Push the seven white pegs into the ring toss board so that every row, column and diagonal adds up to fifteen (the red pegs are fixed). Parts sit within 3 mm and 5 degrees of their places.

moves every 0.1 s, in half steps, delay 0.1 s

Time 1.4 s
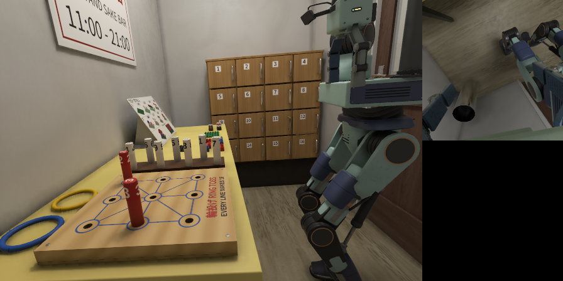C514 R580504383506600506521493598138e612379437

hold
B501501500
B504505500
B508511500
B512517499
B515522499
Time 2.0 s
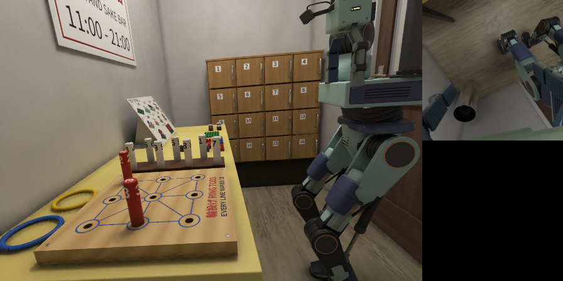C514 R578504381506600506521493598138e610379435

B519526499
B522529500
B524532499
B525535499
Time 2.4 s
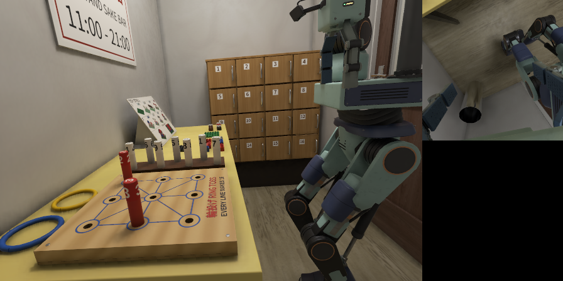C514 R567504370506600506521493597138e597379423

B526536499
B526536499
B526536499
B525535499
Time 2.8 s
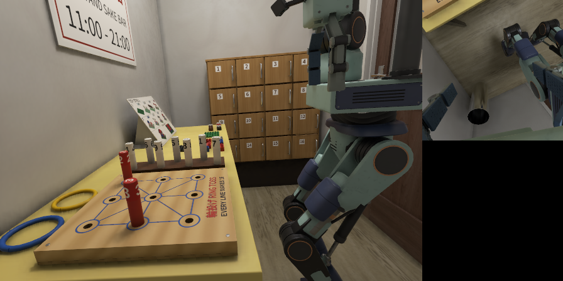C514 R553504357506600506521493597138e582379409

B523533499
B521529499
B519526499
B516522500
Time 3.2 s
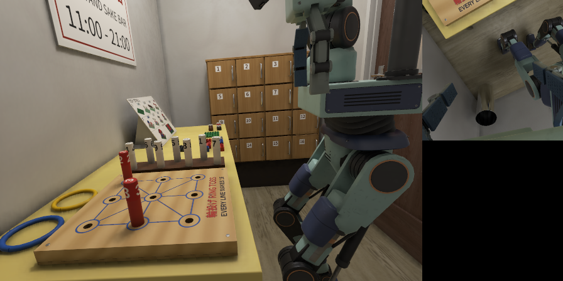C514 R541504347506600506522493597138e573379400

B513517500
B509512500
B505507500
hold
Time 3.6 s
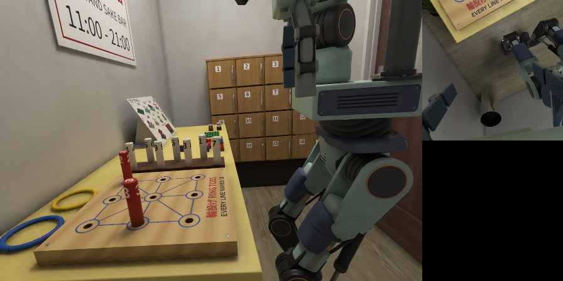C514 R534504340507600506522493597138e565379393

hold
hold
hold
hold
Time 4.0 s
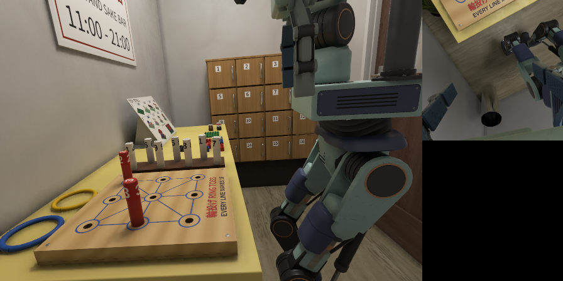C514 R534504340506600506522493597138e565379393

R489506525500498500460
R478514553499496502460
R468520576497496503460
R463522588497494503460
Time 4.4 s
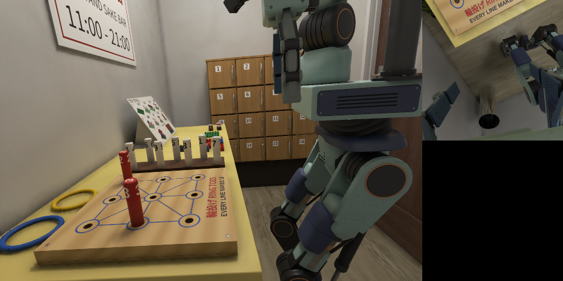C514 R530506347506600505520494598124e566379395

R461524593499494502460
R461524596500494503460
R461524593500494503467
R461526593500494503500
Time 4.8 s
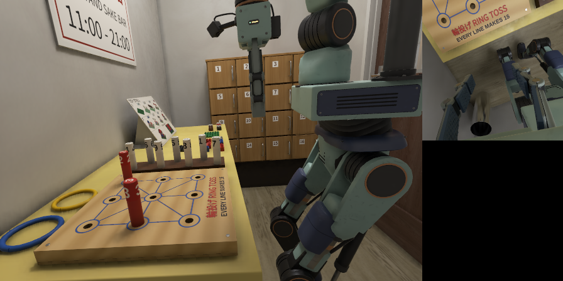C514 R522512367504600504515496599067e569378400

R460528595500494503500
R460528595500492503500
R461528593500492503500
R461530593500494503500
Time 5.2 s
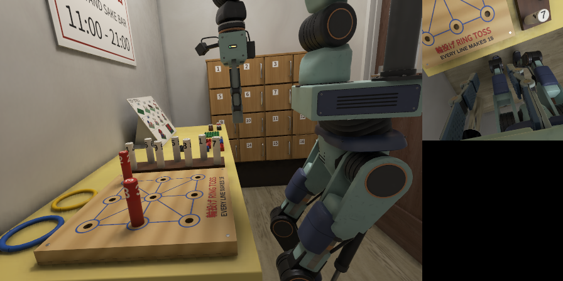C514 R514518388503600502510498599056e565378402

R460532595500494503500
R461534593500494503500
R461536591500494503500
R463538588500494503500
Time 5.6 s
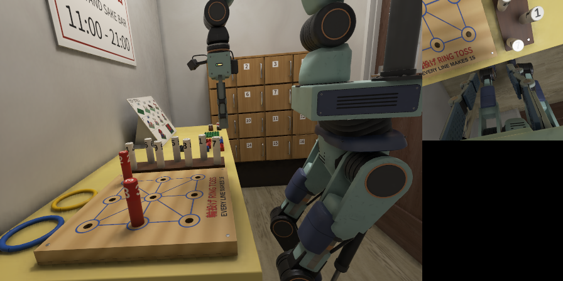C514 R506525408502600500506499600056e555381407

R468532570500494503500
R478526550500496503500
R489514525
hold
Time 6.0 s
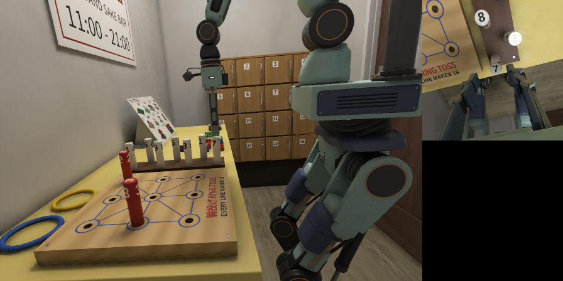C514 R501532422501600499502501600056e544385415

hold
hold
R497530503
R498558506500500500492
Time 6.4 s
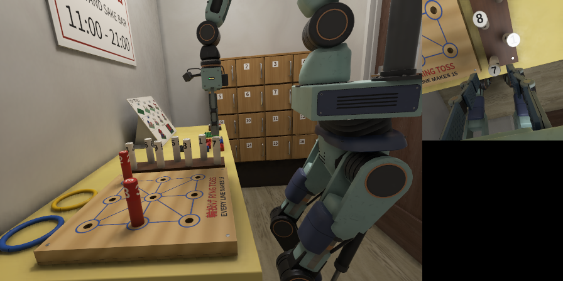C514 R501534422500600500502500600056e541386415

R499562504
R502550501502500501460
R500528500502500501460
R500510500500500500460
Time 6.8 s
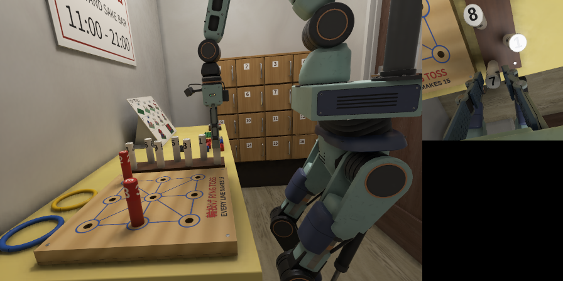C514 R500545422500600500502500600026e531392417

hold
hold
R500464500
R500428500
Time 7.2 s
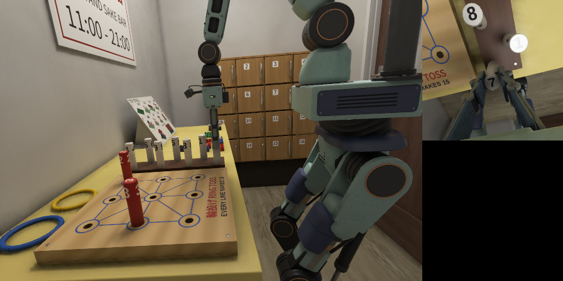C514 R501544422500600500502500600025e531392417

R503410500
R501418498
R500450500
R500480500
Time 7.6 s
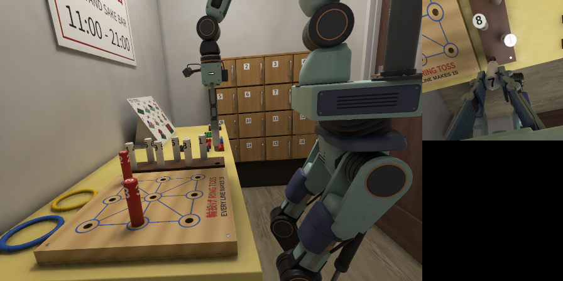C514 R501526422500600500502500600025e549383414

hold
hold
R481502486
R457502470
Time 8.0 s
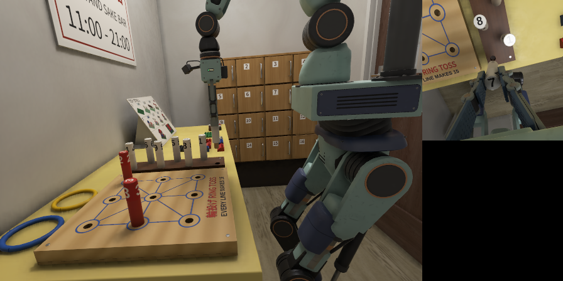C514 R500526422500600500502500600025e549383414

R437500456
R426500448
R421500444
R421502444
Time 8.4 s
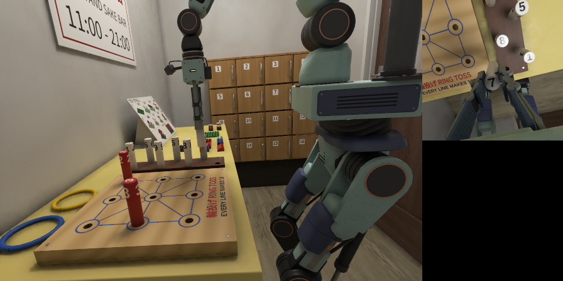C514 R484526411501600501502499600025e539387410

R420504443
R420506446
R423514446
R429522451
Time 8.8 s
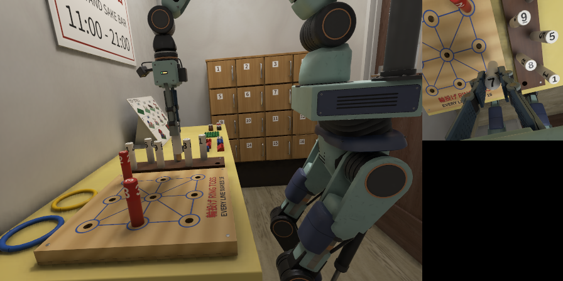C514 R468527401501600501502499600025e530392406

R451528465
R472530481
R488520492
hold
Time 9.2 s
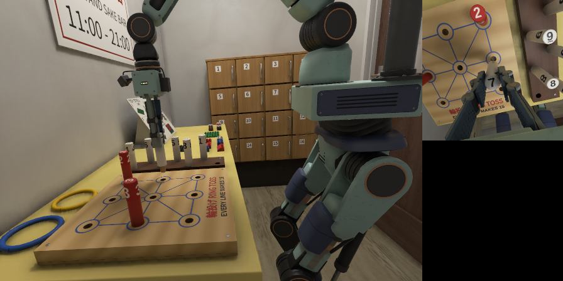C514 R459533394501600501502499600025e520401402

hold
hold
R496514505
R495526506
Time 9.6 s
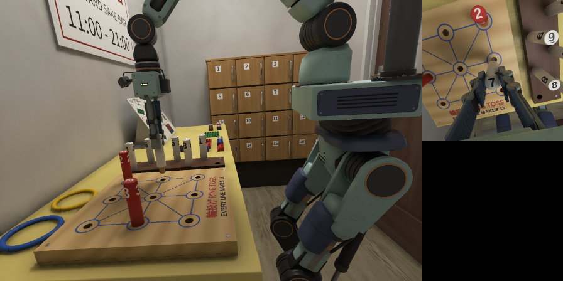C514 R459534394500600500502500600025e519401402

R495532506
R500528503
R502530501
R502532501
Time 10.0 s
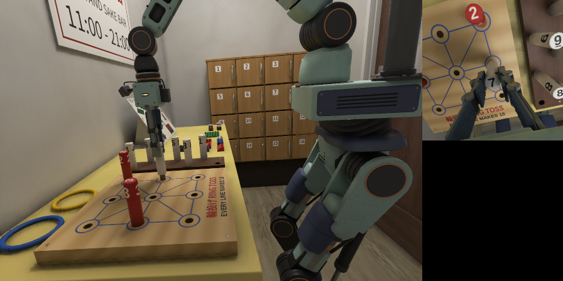C514 R458540395500600500502500600025e516404403

R502534501
R502530501
R502520501
R502514501
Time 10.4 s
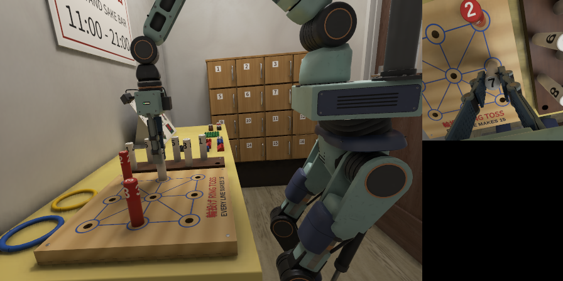C514 R458545395500600500502500600025e514407402

hold
hold
R502506501500500500511
R502504501500500500531
R502502501
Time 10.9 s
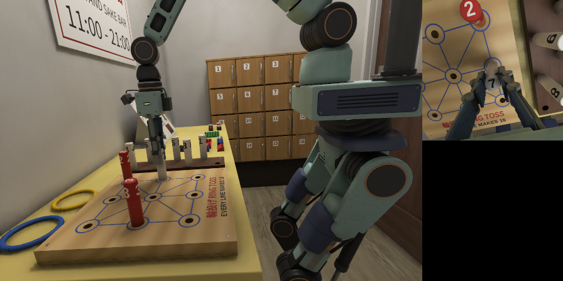C514 R458545395500600500502500600027e513407402

hold
hold
hold
hold
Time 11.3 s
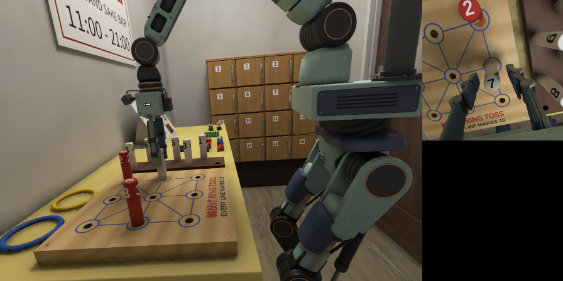C514 R458545396500600500502500600056e514407402

R500496500
R500474500
R502448501
R506424508
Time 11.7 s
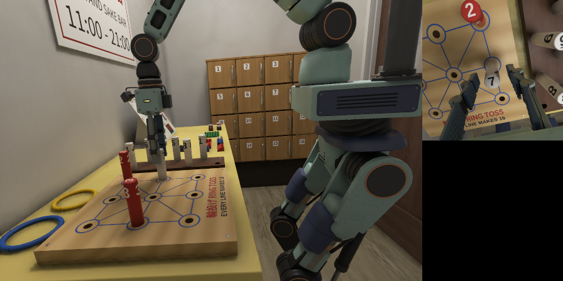C514 R458542396500600500502500600056e515406403

R514416517
R531440543
R548472566
R558494580
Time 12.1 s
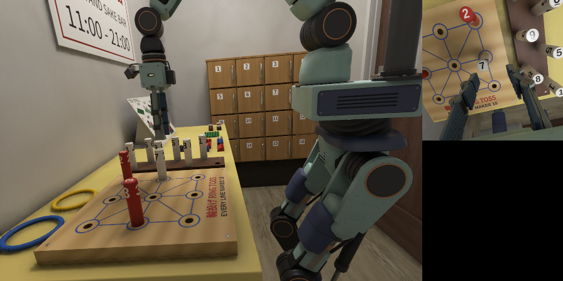C514 R463527402499600500502500600056e525396406

R559498581
R559502581
R559506581
R559510581
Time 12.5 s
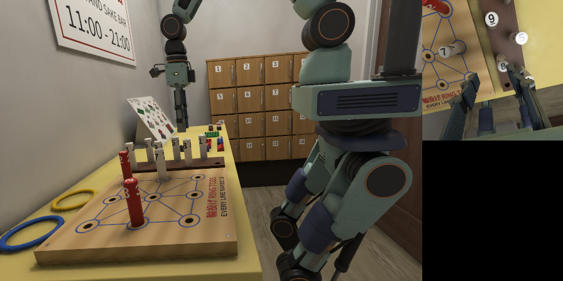C514 R478527422499600500502500600056e535390415

R556514578
R542518561
R528522538
R512516516
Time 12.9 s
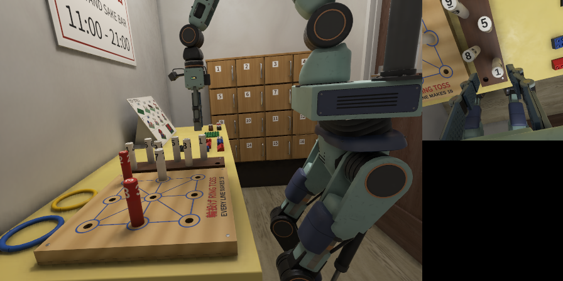C514 R488531435500600499502501600056e537389421

hold
R500500500
hold
R500504500
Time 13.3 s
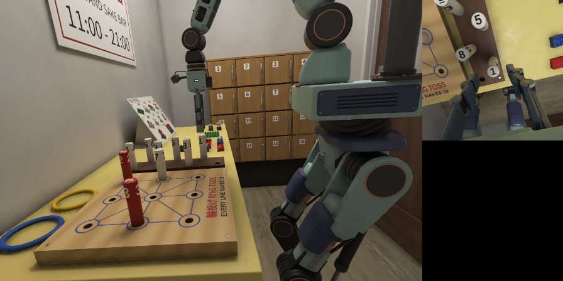C514 R488532435500600500502500600056e537390422

R500528500
R500554500500500500492
R500560500
R500550500500500500460
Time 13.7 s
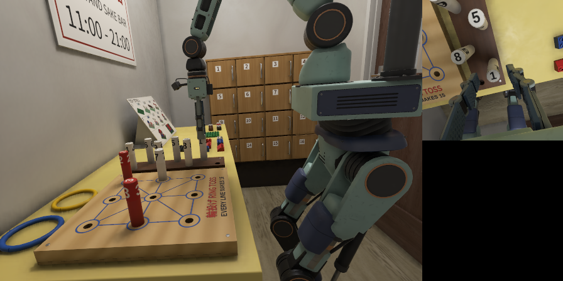C514 R488541435500600500502500600050e530394424

R500528500502500501460
R500510500502500501460
hold
hold
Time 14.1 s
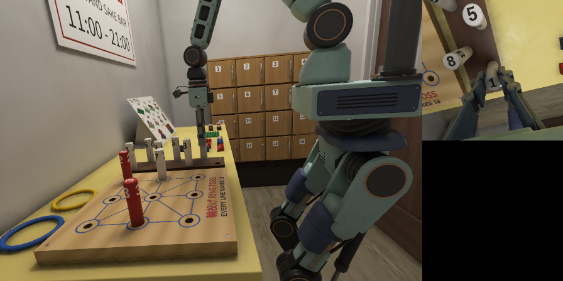C514 R488545435500600500502500600025e527396424

R500464500
R500428500
R501410498
R503418500
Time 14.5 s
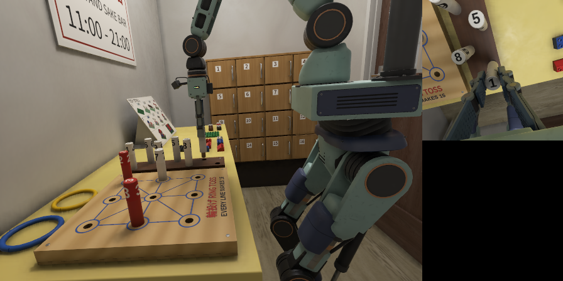C514 R488535435499600500502500600025e533392422

R500448500
hold
R499500502
hold
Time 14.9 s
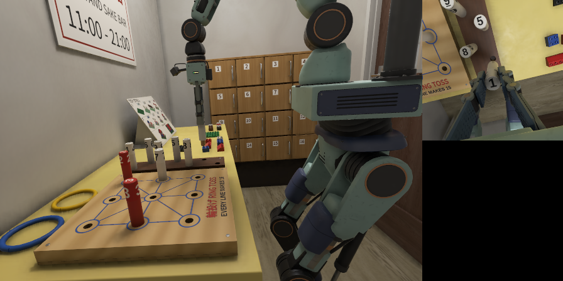C514 R488526435500600500502500600025e542387420

R500500497
R498500472
R496500444
R496500419500498500500
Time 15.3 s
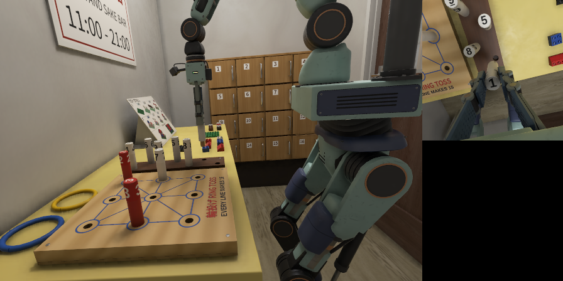C514 R488526431500600500502500600025e542387419

R495502403
R494502397
R494500394
R496500393
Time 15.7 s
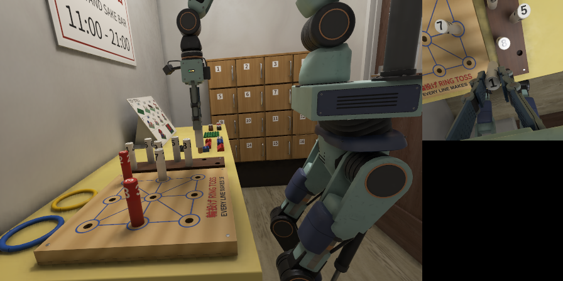C514 R487526411500600501502499600025e541386411

R496502395497500500500
R494506397
R494508397
R494514397498500499500
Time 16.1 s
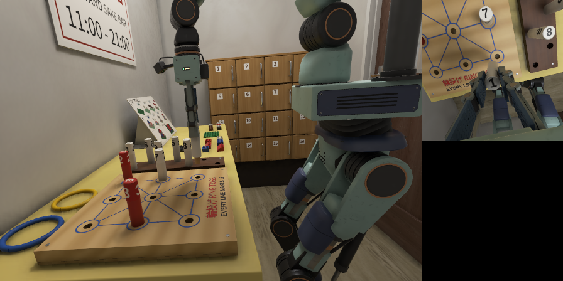C514 R485527385500600501502499600025e538388399

R495520405
R497528428
R497530458
R497518482
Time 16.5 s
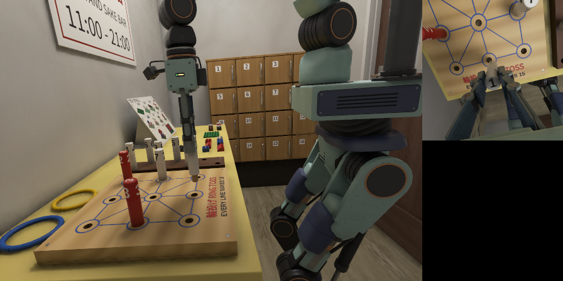C514 R484532370500600501502499600025e534391392

hold
hold
R502500501
R500504500
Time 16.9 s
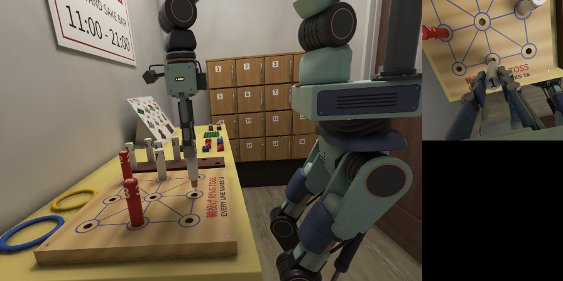C514 R484533369500600500502500600025e532393391

R497516500
R494530500
R496534502
R499528502
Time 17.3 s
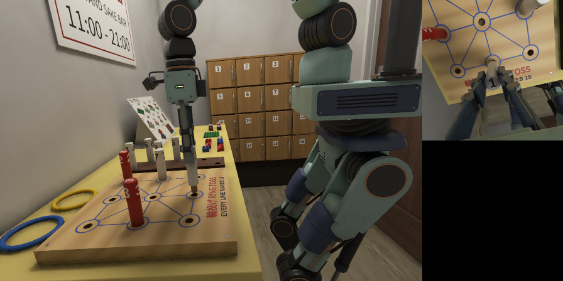C514 R483538369500600500502500600025e528396390

R502526501
R500528500
R500528500
R500522500
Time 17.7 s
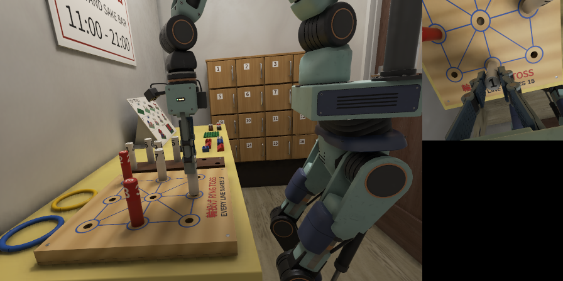C514 R483544369500600500502500600025e524399388

R503514500
hold
hold
hold
R502506501500500500511
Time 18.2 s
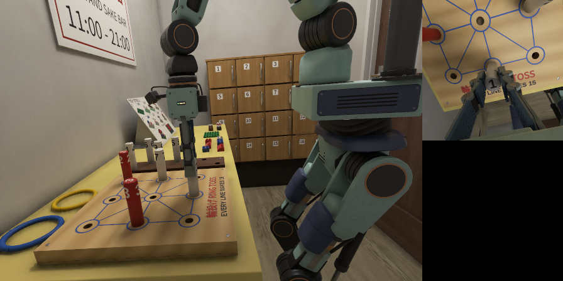C514 R483545369500600500502500600025e524399388

R502502501500500500531
hold
hold
hold
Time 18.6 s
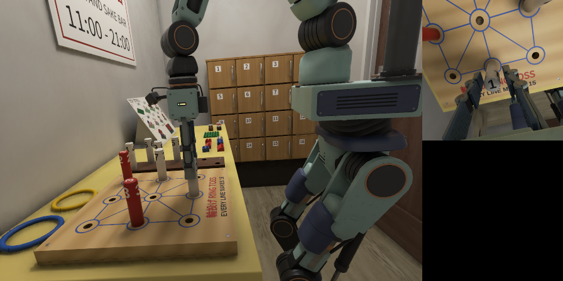C514 R484545369500600500502500600054e524399388

R498494499
R500472500
R500444503
R500420516
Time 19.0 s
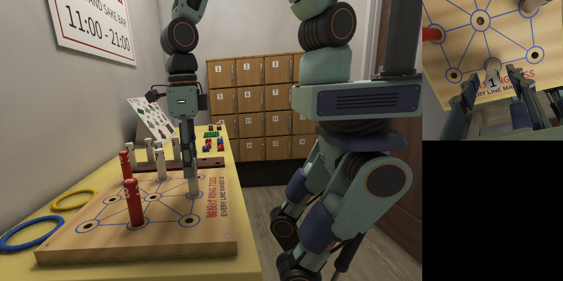C514 R484541369500600500502500600056e528396389

R495414533
R489442565
R485480590
R483500605
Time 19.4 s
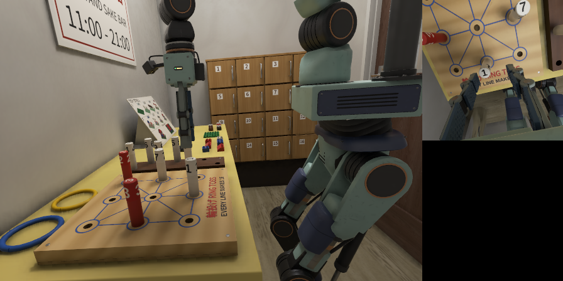C514 R482527379499600500502500600056e536389399

R483502607
R484502606
R484504606
R484510606
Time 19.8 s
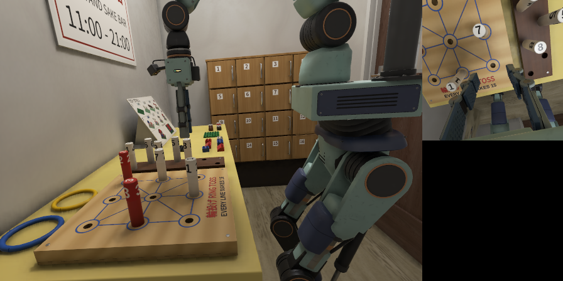C514 R479527399500600499502501600056e535389406

R484514600503500500500
R487520579
R492522552
R496514526
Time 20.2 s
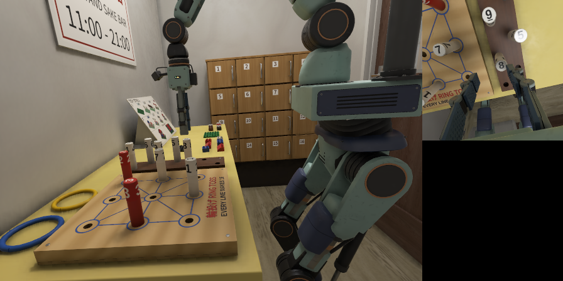C514 R476530420500600500502500600056e532392415

hold
hold
hold
R498530499
